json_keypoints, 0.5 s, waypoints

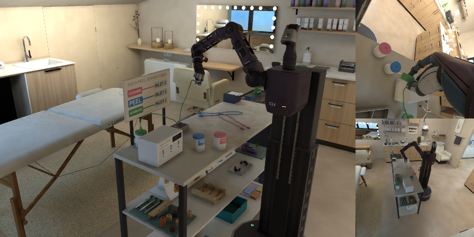R 123 -532 1227, 21 -19 -96, 40 91 -9, 5, tips 13 30 104, 20 51 105, 1 42 105, -8 36 47, -18 35 42. Base. Camera 1575 700 1713, -67 -65 -35, -69 72 0
{"arm": {"points": [98.0, -510.1, 1342.3, 118.5, -543.6, 1228.2, 128.4, -521.1, 1226.0], "thumb": [12.9, 29.5, 103.9], "index": [20.4, 51.0, 105.0], "middle": [1.2, 42.5, 105.0], "ring": [-8.1, 35.9, 46.8], "little": [-18.4, 35.0, 42.4]}, "base": [0.0, 0.0, 0.000]}

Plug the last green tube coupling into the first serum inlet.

{"arm": {"points": [98.1, -510.3, 1342.2, 119.5, -541.6, 1228.0, 127.6, -523.3, 1226.2], "thumb": [15.3, 48.3, 96.9], "index": [18.5, 40.9, 101.4], "middle": [3.9, 33.1, 99.7], "ring": [-8.1, 36.0, 46.6], "little": [-17.9, 34.3, 43.0]}, "base": [-0.1, 0.0, 0.000]}
